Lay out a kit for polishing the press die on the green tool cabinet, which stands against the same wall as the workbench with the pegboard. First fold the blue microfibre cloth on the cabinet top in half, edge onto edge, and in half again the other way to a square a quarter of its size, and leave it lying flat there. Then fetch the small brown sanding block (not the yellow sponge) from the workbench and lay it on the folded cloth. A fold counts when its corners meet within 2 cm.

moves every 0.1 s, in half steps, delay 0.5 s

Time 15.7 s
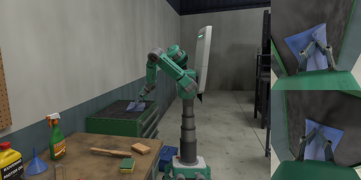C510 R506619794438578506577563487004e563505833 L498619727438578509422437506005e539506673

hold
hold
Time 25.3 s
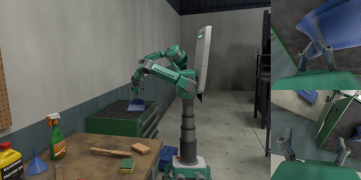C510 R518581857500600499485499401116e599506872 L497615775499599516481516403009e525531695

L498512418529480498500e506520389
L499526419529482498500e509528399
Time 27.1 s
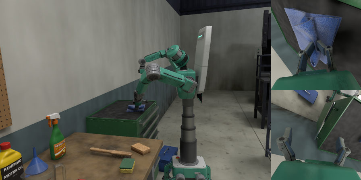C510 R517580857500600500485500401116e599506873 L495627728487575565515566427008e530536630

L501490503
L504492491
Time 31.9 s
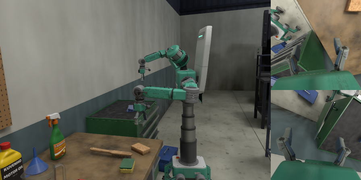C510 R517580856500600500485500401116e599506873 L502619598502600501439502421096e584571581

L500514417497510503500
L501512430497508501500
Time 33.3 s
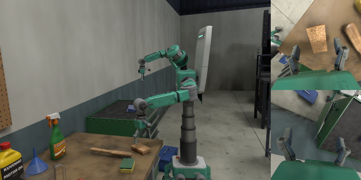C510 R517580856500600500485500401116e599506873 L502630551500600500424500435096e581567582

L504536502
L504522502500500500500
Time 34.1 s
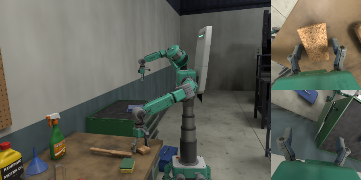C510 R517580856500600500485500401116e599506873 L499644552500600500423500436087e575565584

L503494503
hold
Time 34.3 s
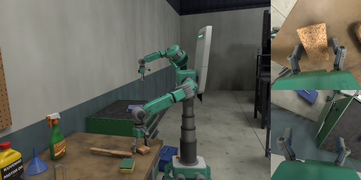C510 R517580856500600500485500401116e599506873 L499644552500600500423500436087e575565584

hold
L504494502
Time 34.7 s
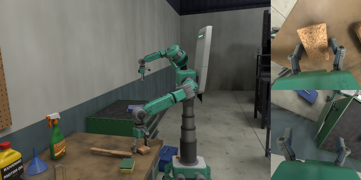C510 R517580856500600500485500401116e599506873 L499644552499600500423499436074e575565584

hold
hold
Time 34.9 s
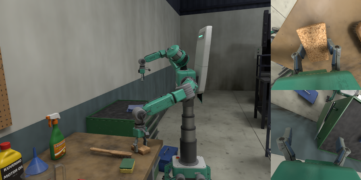C510 R517580856500600500485500401116e599506873 L499644552499600499423499436060e575565584

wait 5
L505492504
L506490507
hold
hold
hold
L503466508
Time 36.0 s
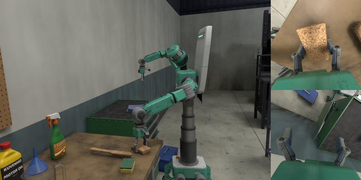C510 R517580856500600500485500401116e599506873 L499644552500600499423499436060e575565584

L502434514
L501404531
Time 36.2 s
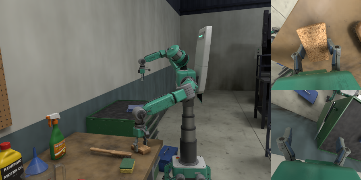C510 R517580856500600500485500401116e599506873 L499643553499600499423499436060e576566583

L504392550501498498500
L501394580501494498500
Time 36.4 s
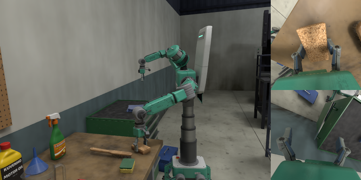C510 R517580856500600500485500401116e599506873 L499643553499600499423499436060e576566583

L501404606501492498500
L499420623501488498500
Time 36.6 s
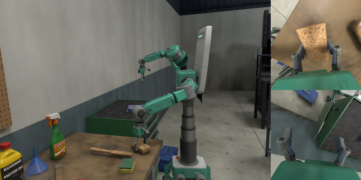C510 R517580856500600500485500401116e599506873 L499640553499600499423499436060e577566583

L497432633501486498500
L497446639501484498500
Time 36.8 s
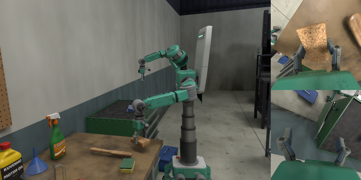C510 R517580856500600500485500401116e599506873 L499630557499600499423499436060e580567582

L497456643503482499500
L498466646503480499500
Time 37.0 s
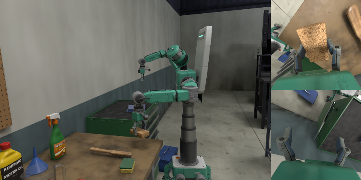C510 R517580856500600500485500401116e599506873 L499620565499600499425499434060e583568581

L497474648503478499500e460442519
L497480648503478499500e453434527
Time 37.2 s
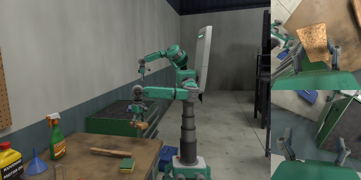C510 R517580856500600500485500401116e599506873 L498612578499600499428499431060e583569581

L496486650503476499500e445430534
L496486650503474499500
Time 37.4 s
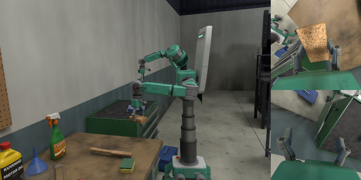C510 R517580856500600500485500401116e599506873 L497607592499600498432498427060e582565582

L498488650504474500500
L498490650504474502500
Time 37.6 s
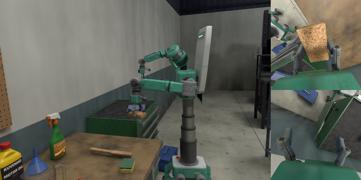C510 R517580856500600500485500401116e599506873 L497604606500600498438499422060e579560583

L498492650502476501500e427434575
L497496652503478499500e422440585
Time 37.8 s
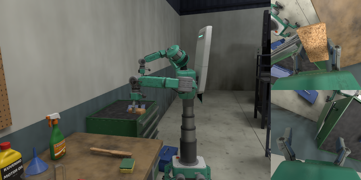C510 R517580856500600500485500401116e599506873 L496602621500600498444499417060e575553585

L497502652503478499500e420448594
L495504651503478499500e423454603
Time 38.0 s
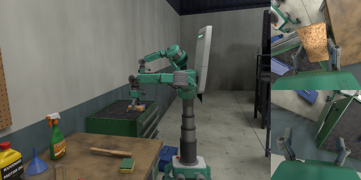C510 R517580856500600500485500401116e599506873 L495601636500600498452499412060e569546590

L496510650503478499500e426462611
L496514650504480500500e430472616
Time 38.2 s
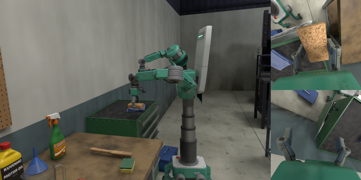C510 R517580856500600500485500401116e599506873 L495600650499600499460499408060e562538596

L499518649504480500500e435482620
L498524646503480499500e440492624
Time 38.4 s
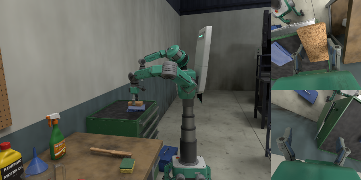C510 R517580856500600500485500401116e599506873 L494600666500600499467499406060e555531604

L498528642502482501500e443504626
L497532633502486501500
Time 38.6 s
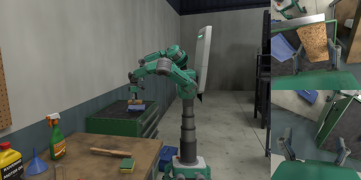C510 R517580856500600500485500401116e599506873 L493600680500600499474499403060e547526614

L498538616502490501500
L500544597503492499500
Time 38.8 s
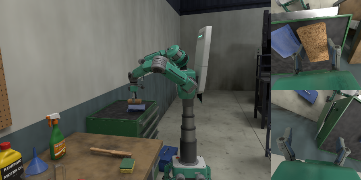C510 R517580856500600500485500401116e599506873 L492602695500600499481499402060e540523626

L501550575e470536572
L501554551e474540552
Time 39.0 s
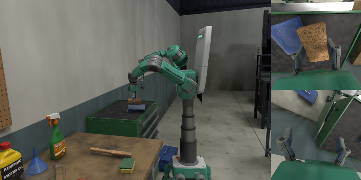C510 R517580856500600500485500401116e599506873 L492604710500600499488499401060e534521638

L502554529e479538537
L502544516
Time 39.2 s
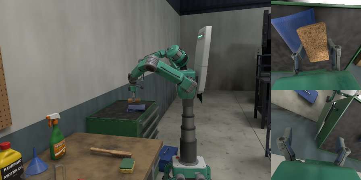C510 R517581857500600500485500401116e599506873 L491608723500600499492499400060e529521651

L502530510502500501500
L503514503
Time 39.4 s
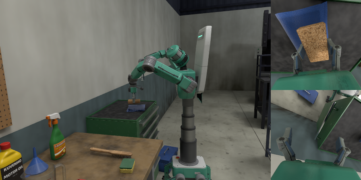C510 R517581857500600500485500401116e599506873 L491612732500600499495499400060e526523661

L503504499
hold
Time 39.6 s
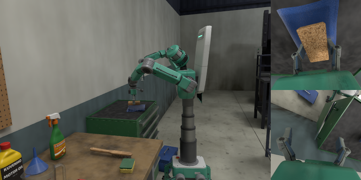C510 R517581857500600500485500401116e599506873 L490618737501600499495499400060e524527666

hold
hold
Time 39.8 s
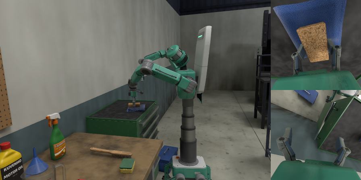C510 R517581857500600500485500401116e599506873 L490622739501600500495500400060e522529669

hold
L502500496
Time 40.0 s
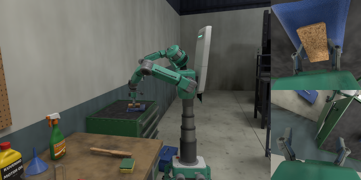C510 R517581857500600500485500401116e599506873 L490624739500600500495500400060e522530670

L501500494
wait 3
L502498496500500500516
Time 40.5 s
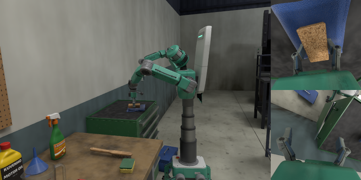C510 R517581857500600500485500401116e599506873 L490624739500600500495500400060e522530670

hold
hold
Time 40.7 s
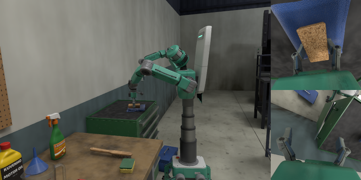C510 R517581857500600500485500401116e599506873 L490624739500600500495500400060e522530670

hold
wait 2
L503496499500500500506
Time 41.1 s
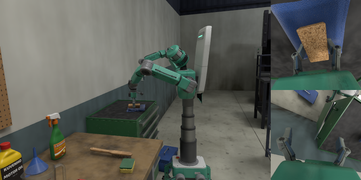C510 R517581857500600500485500401116e599506873 L490624739500600500495500400060e522530670

hold
hold
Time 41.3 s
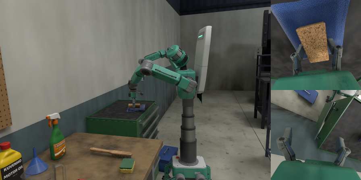C510 R517581857500600500485500401116e599506873 L490624739500600500495500400076e522530669

L501494498
L502488496500500500504
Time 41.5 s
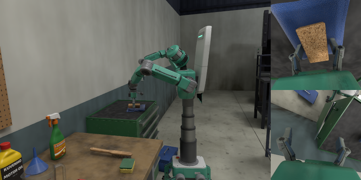C510 R517581857500600500485500401116e599506873 L490624739500600500495500400077e522531669

L502466496
L503442497502500501508
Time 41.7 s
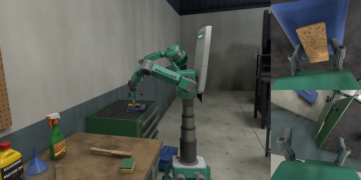C510 R517581857500600500485500401116e599506873 L490624739500600500495500400083e522531670

L504418495e516470485
L507406485500500500508e519468478
L510404467e523464464
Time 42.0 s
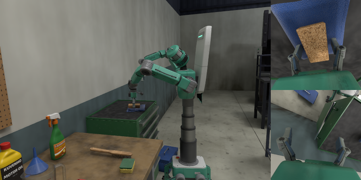C510 R517581857500600500485500401116e599506873 L490624739500600500495500400083e522530670

L517412448500500500507e529462450
L524426432e531466435
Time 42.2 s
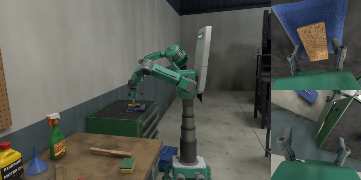C510 R517581857500600500485500401116e599506873 L490622739501600500495500400087e523529669

L527438425500500500504e533474432
L527450425e532482433
